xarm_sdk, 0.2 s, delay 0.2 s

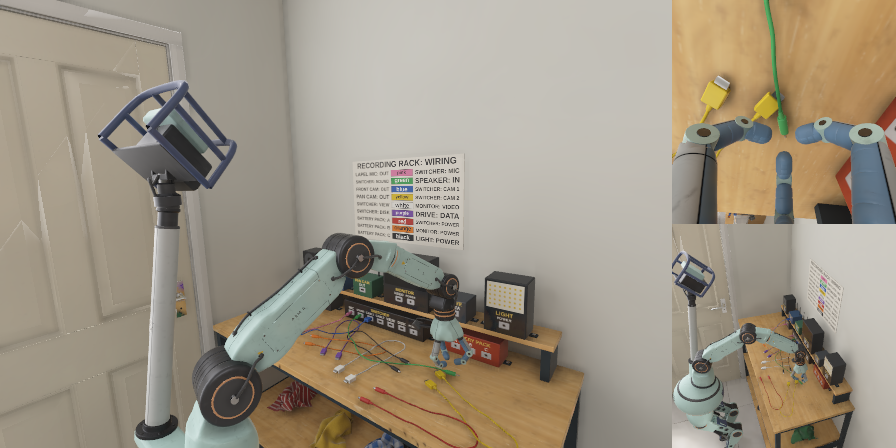R 579 -193 38, 5 -8 -100, 96 -27 6, 28, tips 0 -22 131, 19 11 131, -18 11 131. Base. Camera -331 -606 628, 72 68 -15, 68 -73 -5
arm.set_servo_cartesian([579.2, -193.2, 38.3, 176.3, 3.5, 74.2])
arm.set_gripper_position(165)
arm.move_thumb(0.0, -22.5, 131.3)
arm.move_index(18.7, 10.9, 131.2)
arm.move_middle(-18.4, 10.8, 130.9)
base.move(0.0, 0.0, 0.0)

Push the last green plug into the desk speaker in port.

arm.set_servo_cartesian([581.5, -195.9, 29.7, 179.3, 0.7, 111.3])
arm.set_gripper_position(186)
arm.move_thumb(0.0, -23.4, 132.9)
arm.move_index(20.7, 11.4, 132.9)
arm.move_middle(-20.6, 11.5, 132.9)
base.move(0.1, 0.0, 0.0)
